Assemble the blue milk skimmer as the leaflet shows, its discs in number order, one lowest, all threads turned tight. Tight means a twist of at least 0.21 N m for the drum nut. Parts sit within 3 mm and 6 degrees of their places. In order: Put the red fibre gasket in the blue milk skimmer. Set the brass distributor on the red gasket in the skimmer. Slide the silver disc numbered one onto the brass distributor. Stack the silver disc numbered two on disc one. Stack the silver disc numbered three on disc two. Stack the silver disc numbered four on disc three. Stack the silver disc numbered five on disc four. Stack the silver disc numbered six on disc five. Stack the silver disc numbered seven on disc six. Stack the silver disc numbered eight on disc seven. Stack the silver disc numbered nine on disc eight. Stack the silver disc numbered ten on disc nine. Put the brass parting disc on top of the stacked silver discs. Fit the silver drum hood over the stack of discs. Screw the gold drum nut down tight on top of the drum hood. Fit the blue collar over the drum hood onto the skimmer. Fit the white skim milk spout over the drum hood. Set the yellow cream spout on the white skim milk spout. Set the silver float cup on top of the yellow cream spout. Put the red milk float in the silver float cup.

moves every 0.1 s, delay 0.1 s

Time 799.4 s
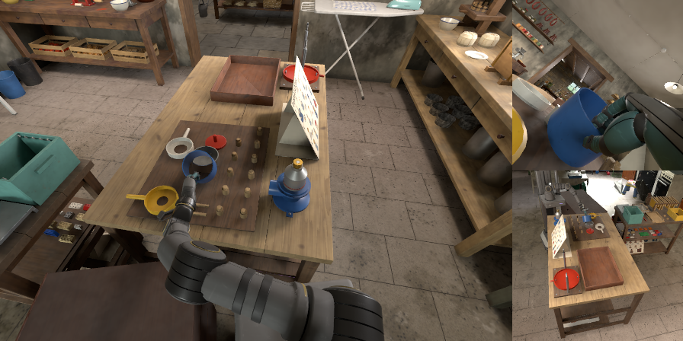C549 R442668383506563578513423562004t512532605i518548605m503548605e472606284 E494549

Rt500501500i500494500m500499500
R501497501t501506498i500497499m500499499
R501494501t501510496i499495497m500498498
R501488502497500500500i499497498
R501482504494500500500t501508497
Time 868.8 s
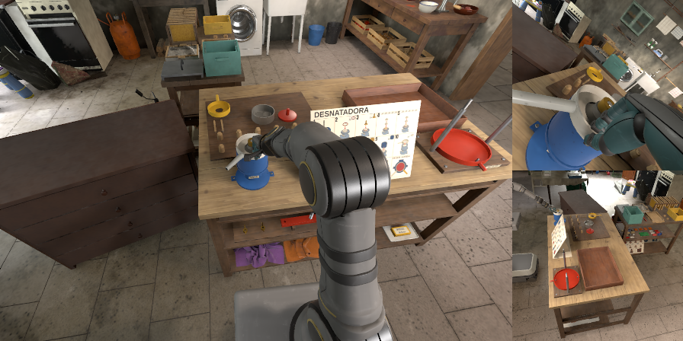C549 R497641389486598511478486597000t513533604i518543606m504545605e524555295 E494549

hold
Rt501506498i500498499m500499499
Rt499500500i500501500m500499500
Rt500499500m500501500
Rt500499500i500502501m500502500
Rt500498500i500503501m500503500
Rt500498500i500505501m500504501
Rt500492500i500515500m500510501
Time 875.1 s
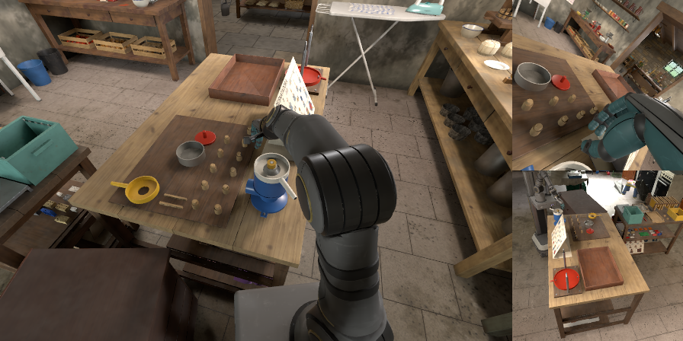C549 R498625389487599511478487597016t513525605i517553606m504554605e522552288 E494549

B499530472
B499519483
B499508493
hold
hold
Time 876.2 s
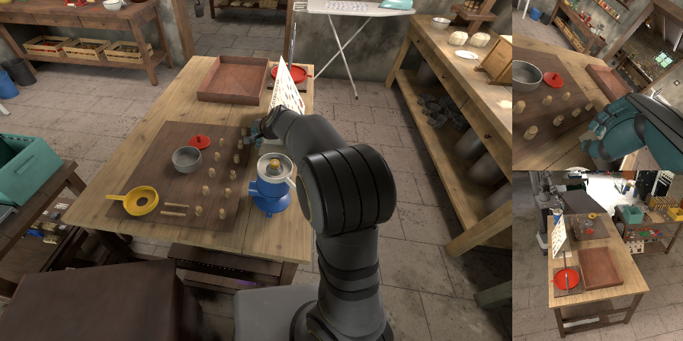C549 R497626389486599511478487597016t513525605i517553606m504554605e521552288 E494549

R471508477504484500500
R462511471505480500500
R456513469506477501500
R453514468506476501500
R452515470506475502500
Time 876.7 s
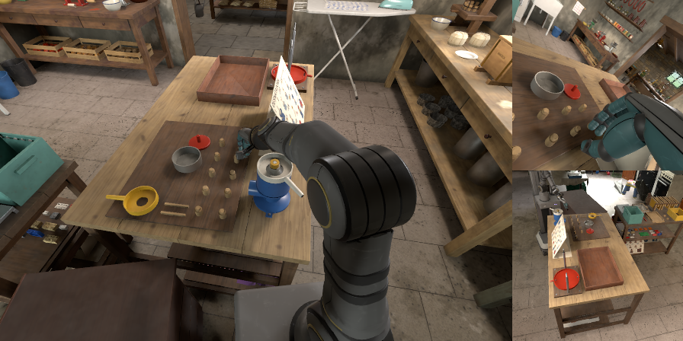C549 R486629381484598513459482589016t513525605i517553606m504554605e524551286 E494549

R450516472506475502500
R448518476506475503500
R446519479506475503500
R444520482506475504500e483514523
R441522485506475504500
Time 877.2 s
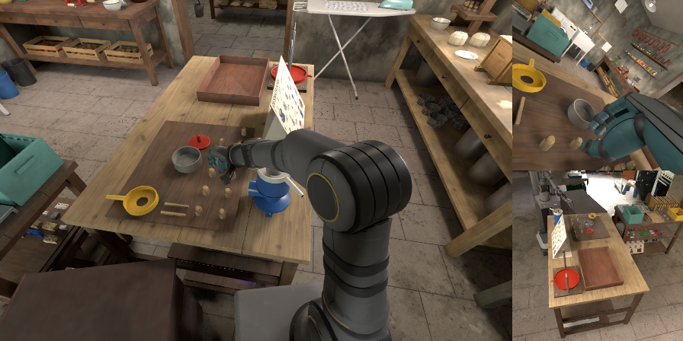C549 R465636370477596514432474568016t513525605i517553606m504554605e524552290 E494549

R439524490506475505500
R436526495505475505500
R435527500505476505500
R433528504504477505500
R433529507504478505500
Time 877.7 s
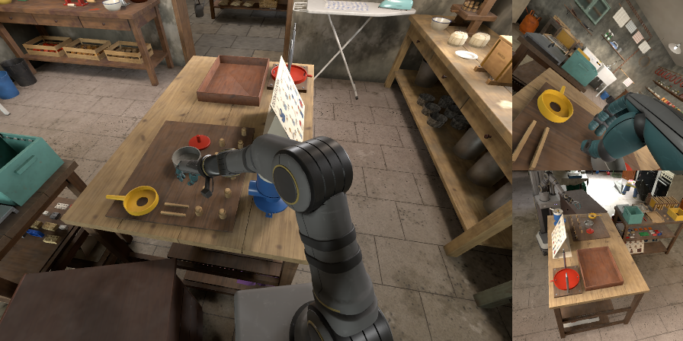C549 R439646366467594511415465539016t513525605i517553606m504554605e515563303 E494549

R434531508503479505500
R440536508503481505500
R449541507502483505500
R465542505502488504500
R481538503
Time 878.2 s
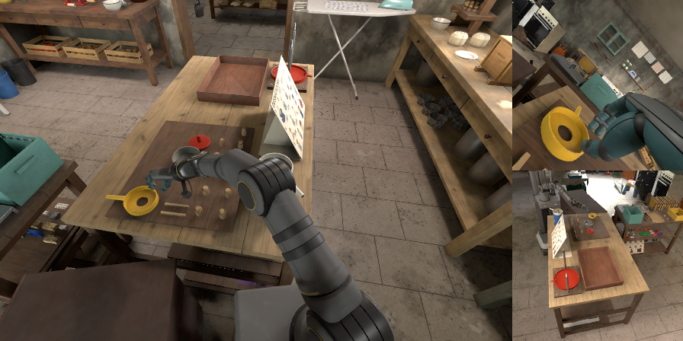C549 R413659368459591504410458511016t513525605i517553606m504554605e501588315 E494549

R492526501
hold
R500504500500500500500
hold
hold
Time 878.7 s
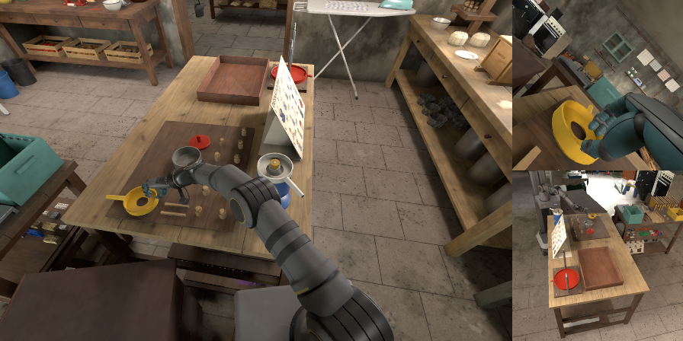C549 R408669368457590502410456505016t513525605i517553606m504554605e497601317 E494549

hold
R502508500
R502517500
R502523499
R501521499
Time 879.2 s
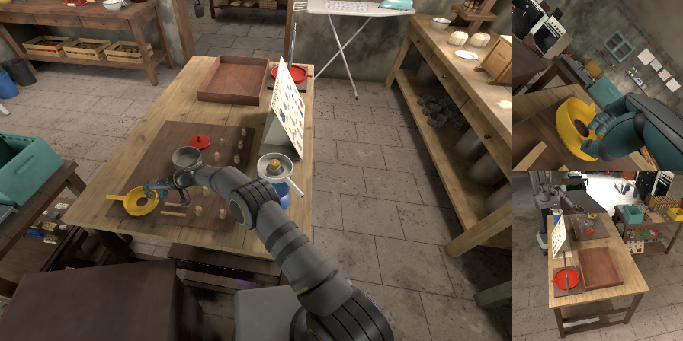C549 R408673368457590502410457505016t513525605i517553606m504554605e497603317 E494549

R501513500
R501506500
hold
hold
hold
hold
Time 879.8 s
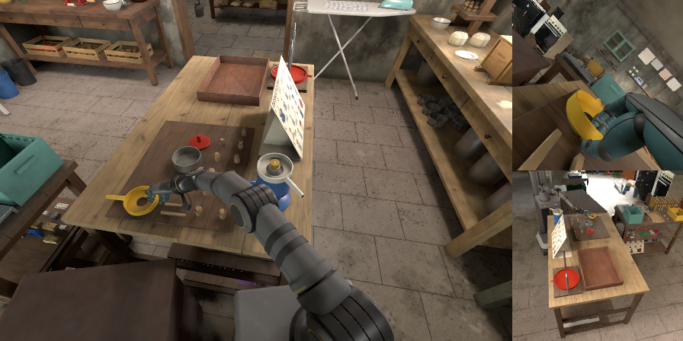C549 R408677368457590502410457505016t513525605i517553606m504554605e497608317 E494549

hold
hold
R501498500
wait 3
Rt500503500i500496500m500498500
Rt500506500i500494500m500496500
Ri500494500m500496500
Rt500506499i500494499m499496500
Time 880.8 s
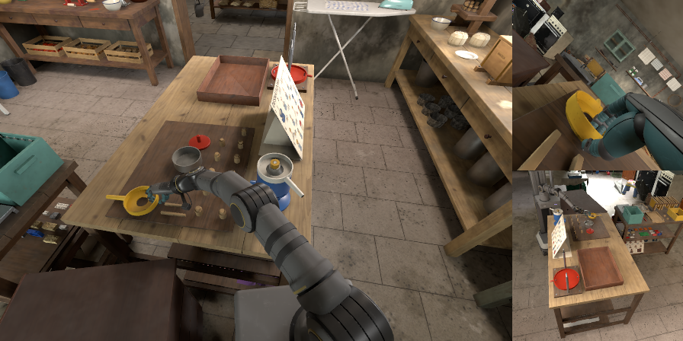C549 R408677368457590502410457505011t513528605i517551606m504553605e497607317 E494549

Rt500505499i500494499m499495500
Rt500505500i500495500
Rt500499500i501500500m500495500
Ri500500499m500495500
Rt500504498i499493497m501499499
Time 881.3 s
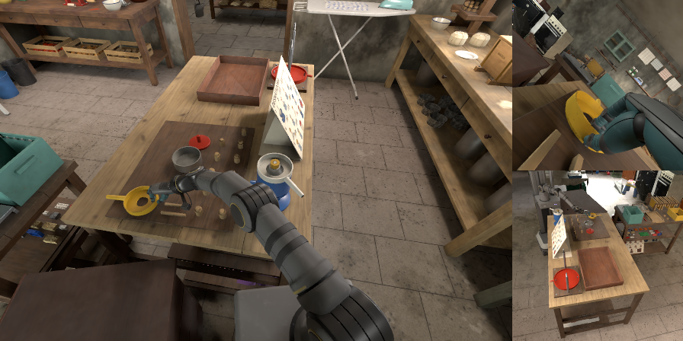C549 R408677368457590502410457505002t513532605i518547607m503547606e497607317 E494549

Rt501511497i499492497
Rt501514496m500500499
R501497500i500497498m500499499
R501491500t503512496i500499499m500496498
R501480500
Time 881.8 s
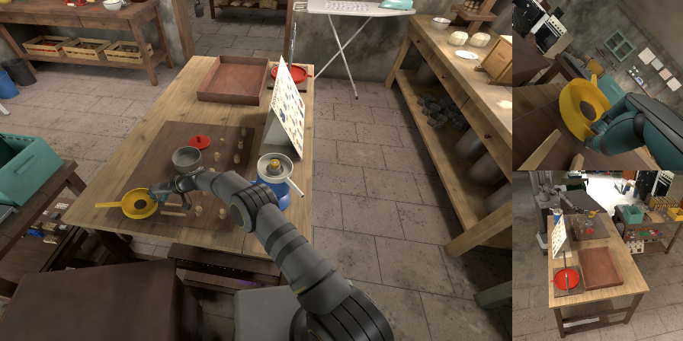C549 R408677368457590502410457505000t511532605i517541605m503547605e497607317 E494549

R502469500
R505456501500503499500
R510447501499506498500e506448488
R517444501498512495500e508439483
R523445500496517493500
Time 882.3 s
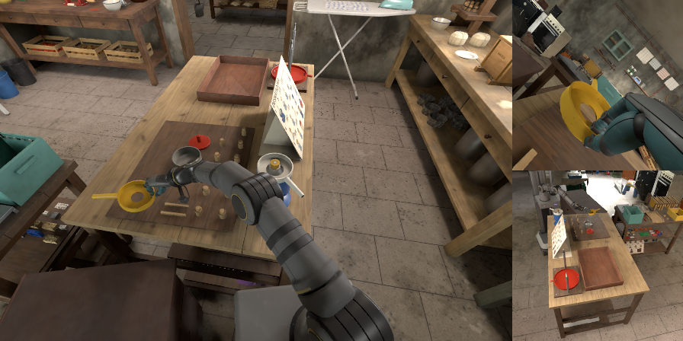C549 R409665368458591503410458508000t511532605i517541605m504547605e498596316 E494549

R528448501495520491500
R530451501494521490500
R530453501494522491500
R531454501494522492500
R532456502494523493500t504512496m500497499
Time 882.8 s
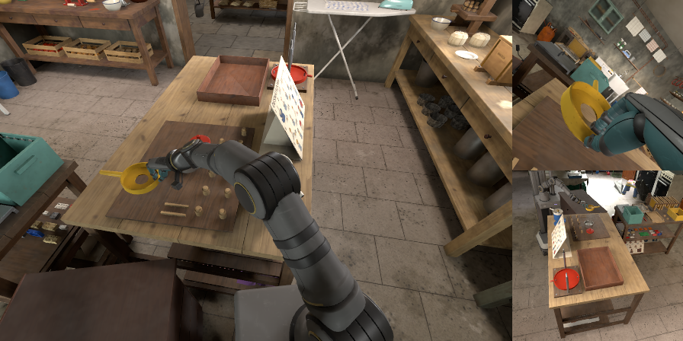C549 R420644369470595507411469534000t512532605i517541605m504547605e502572305 E494549

R532458502494523494500
R533461502494524495500
R533464501495525496500
R534468501496525497500
R534472501498525498500
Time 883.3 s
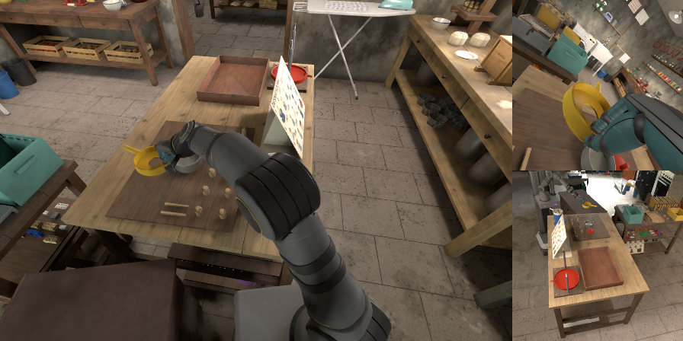C549 R433628369480598507425480563000t512532605i517542605m503546605e504560291 E494549

R534476500499525499500
R534481500500525500500
R534486499502525500500
R534492499504525500500
R533496499506525500500e485502462
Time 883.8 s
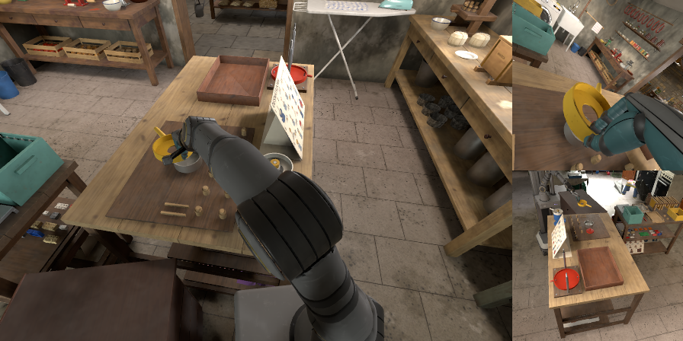C549 R446619369484598511451482585000t512532605i517542605m503546605e506554278 E494549

R533501498508525500500
R532504498509524500500
R531506497511524499500
R531506497511524498500
R530507497512524497500
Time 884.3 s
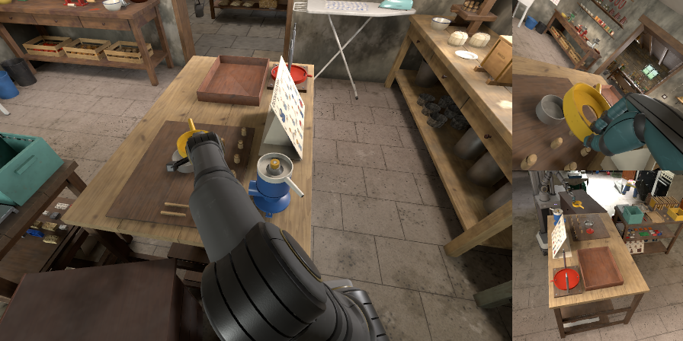C549 R460620369490596525482474595000t512532605i517542605m503546605e498557263 E494549

R530506498511524497500
R530506498511524497500
R531506499509524497500
R531505499507524497500
R532504500504525497500
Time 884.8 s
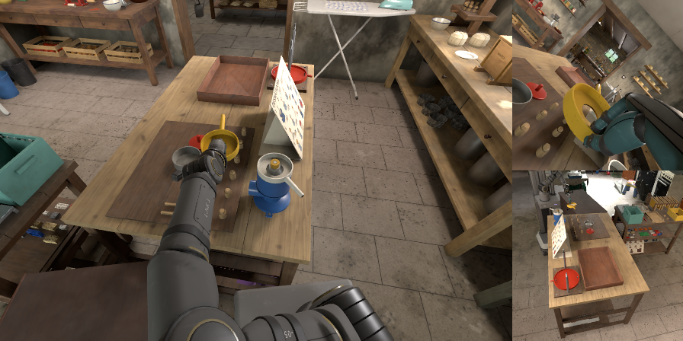C549 R472623368504592539513460591000t512532605i517542605m503546605e481575249 E494549

R533503501502525498500
R533502501501525499500
R534501501501525499500
R534500501501525499500
R534501501500525499500
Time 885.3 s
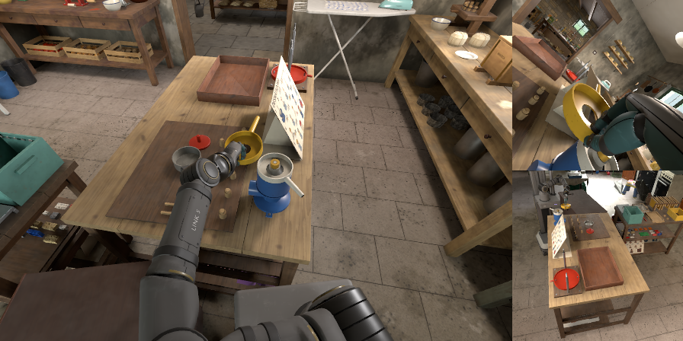C549 R486624368519590538542457580000t512532605i517542605m503546605e473592249 E494549

R533502502500525500500
R532503502500524500500
R526509502500520500500
R519515501500514500500
R511514501
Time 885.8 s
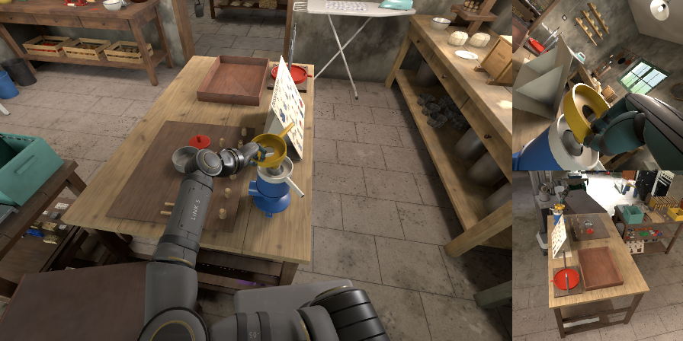C549 R499625368531590530566457562000t513532605i517542606m503546605e470600257 E494549

R505508500500503500500
hold
hold
R501500501
hold
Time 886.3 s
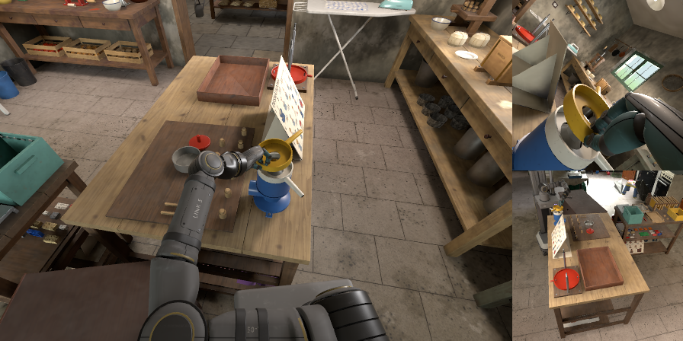C549 R501629368533590528570457557000t513532605i517543606m503546605e469602259 E494549

R501500501500501500500
R501500501499503502500
R502500501498504503500
R502500502497505504500
R503500502496506504500
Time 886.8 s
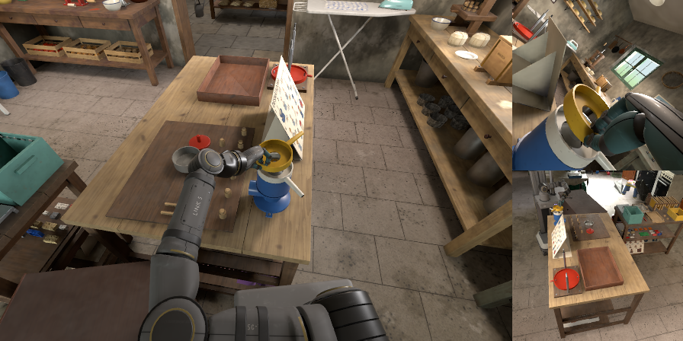C549 R502629368532591526572459556000t513532605i517543606m503546605e469602260 E494549

R502500502496506505500
R502500502497506505500t504512496i500497499
R502501502497506505500
R502501502497506505500e501497511
R502501502497506505500
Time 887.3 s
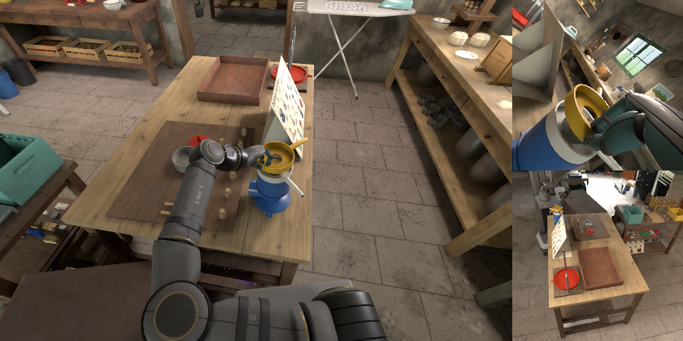C549 R502630368528594518579466551000t513533605i518543606m503546605e469599265 E494549

R502500501498505504500
hold
hold
hold
hold
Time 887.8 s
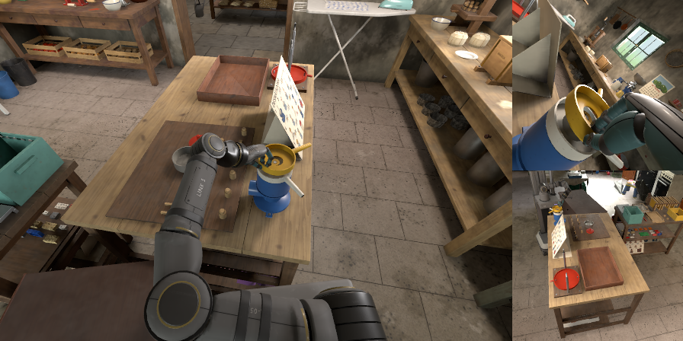C549 R502630368525596515583471547000t514533605i518543606m503546605e470598268 E494549

hold
R502500501
R502501501
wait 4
R501500500500498500500
R501501500499497499500
R501501500499495499500
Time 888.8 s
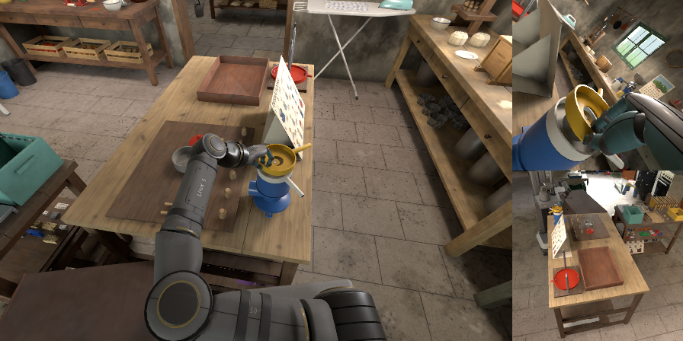C549 R502630368525596515583471548000t514533605i518543606m503546605e470598268 E494549

R501502500499495499500
R501504500t502512495
R501506500
R501508500500499500500
R501509500
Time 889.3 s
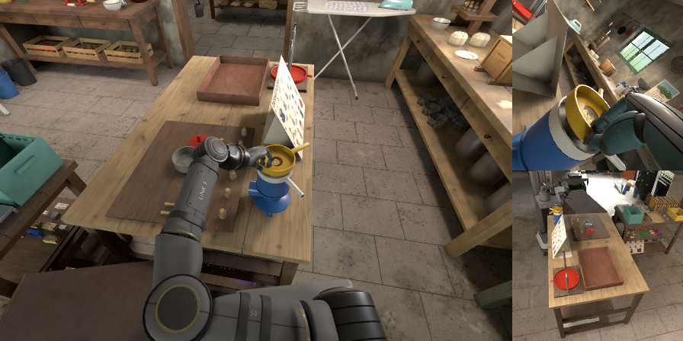C549 R502632368525596515580471552000t513533604i518543606m503546605e470598267 E494549

R500509500
R500508501
R500506501
hold
hold
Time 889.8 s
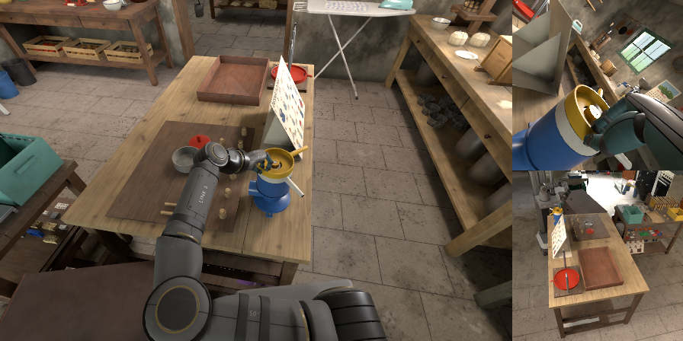C549 R502635368525596515580471553000t513533604i518543606m503546605e470599266 E494549

hold
R500499500
R499498500500501500500
R498499500
R499500501t501511496m500497498
R500501501
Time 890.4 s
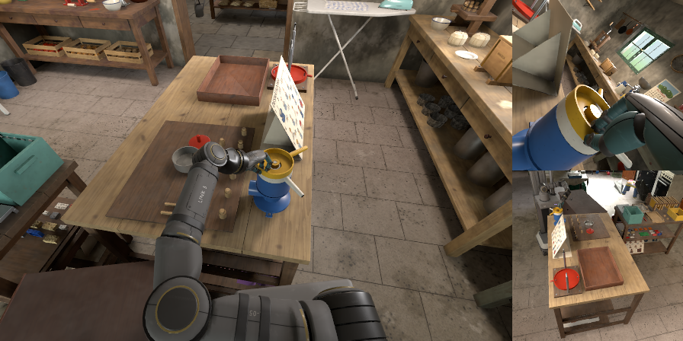C549 R501635368525596515580471552000t513533604i518544606m503546605e469599266 E494549

hold
hold
hold
Rt501508498i500497499m500498499
Rt500503500i500499500m500499500
Rt500499500i500501500m500501500
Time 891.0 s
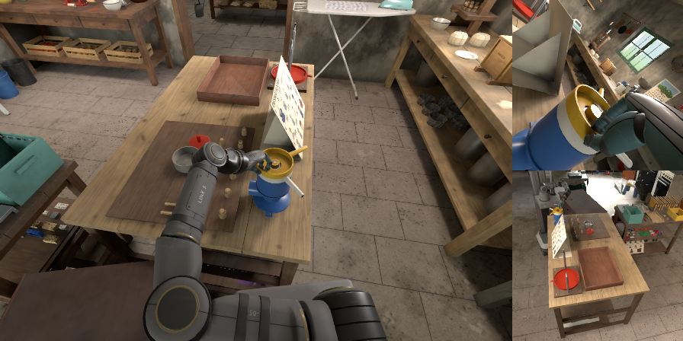C549 R501635368525596515580471552000t513533604i518544606m503547605e469599266 E494549

Rm500501500
Rt500498499i500502500m500502499
Rt500498500i500504501m500503500
Rt500495500i500509500m500506500
Rt500492500i500515499m500506501
Rt500495500i500511499m500503501
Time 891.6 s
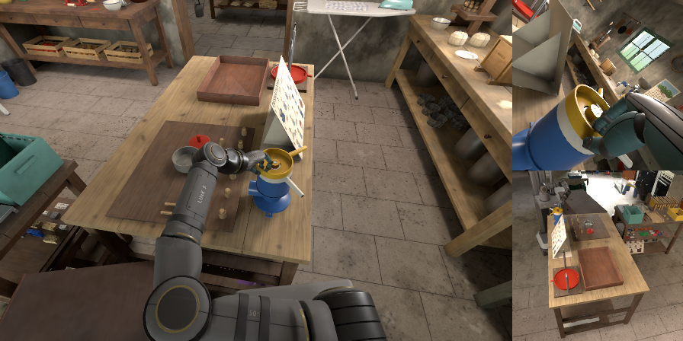C549 R501635368525596515580471552007t513529604i518546607m503550605e469599266 E494549

Rt500498500i500504499m500501500
R501498500
R501489500
R500479501
R494470504500497500500i500499500
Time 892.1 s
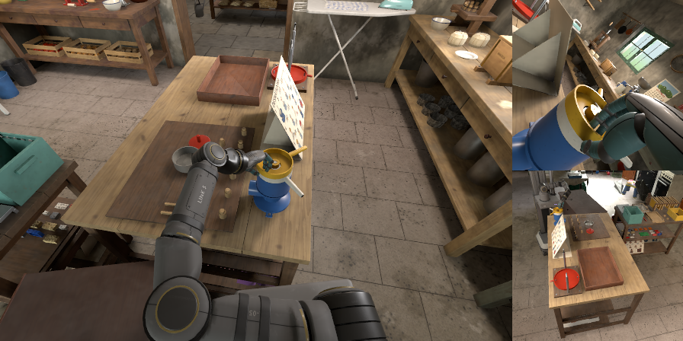C549 R501635368525596515580471552017t513525604i518555605m503553605e470599266 E494549

R485469508500492499500
R471482515501486499500
R459500521502480498500e499503500
R452515525502476498500
R449522526502474498500
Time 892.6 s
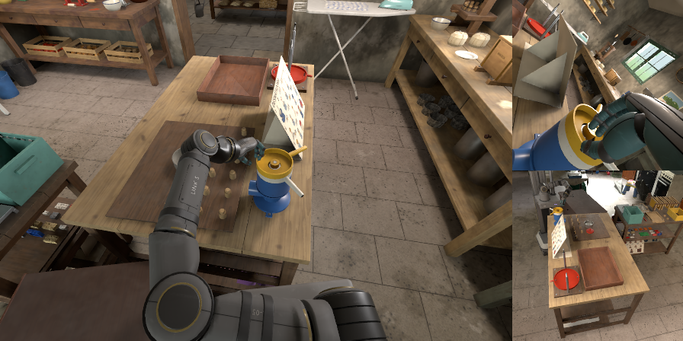C549 R493626372524595519573469562017t513525604i518554605m503554605e470595267 E494549

R448524526503474499500
R448524527503474499500
R447524527503474499500
R447524527503474500500
R448525526503474500500
